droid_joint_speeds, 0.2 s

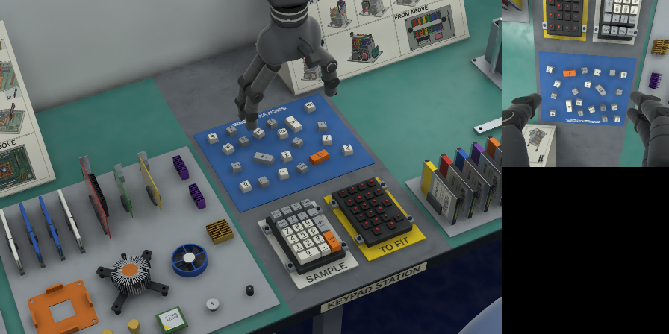R joints 118 8 -122 90 -62 27 74, 807 67 993, 0 0 -100, -13 99 0, 140, tips 0 -82 177, 15 81 178, -15 81 178. Torso joints 655. Camera -237 438 1964, 67 -19 -72, -31 -95 -3

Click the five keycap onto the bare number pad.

[-0.06, -0.05, 0.06, -0.13, -0.08, 0.01, 0.28, 0.20, 0.000, 0.066, 0.000, 0.000, -0.059, -0.001, 0.000, -0.059, -0.001, 0.000]
